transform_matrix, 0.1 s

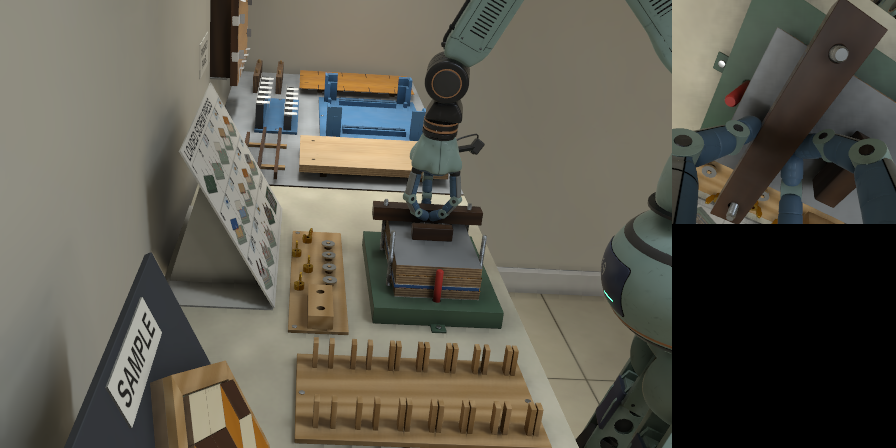R 416 -87 103, 2 -7 -100, -14 99 -7, 22, tips 0 -28 146, 7 12 141, -8 12 141. Base. Camera 454 1325 671, 8 -91 -40, -99 -12 7
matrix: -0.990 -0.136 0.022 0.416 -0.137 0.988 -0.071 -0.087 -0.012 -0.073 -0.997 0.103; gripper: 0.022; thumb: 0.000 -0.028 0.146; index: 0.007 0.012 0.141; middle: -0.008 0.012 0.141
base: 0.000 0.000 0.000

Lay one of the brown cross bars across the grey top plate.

matrix: -0.990 -0.136 0.022 0.416 -0.137 0.988 -0.071 -0.087 -0.012 -0.074 -0.997 0.097; gripper: 0.007; thumb: 0.000 -0.013 0.140; index: 0.006 0.004 0.139; middle: -0.007 0.004 0.139
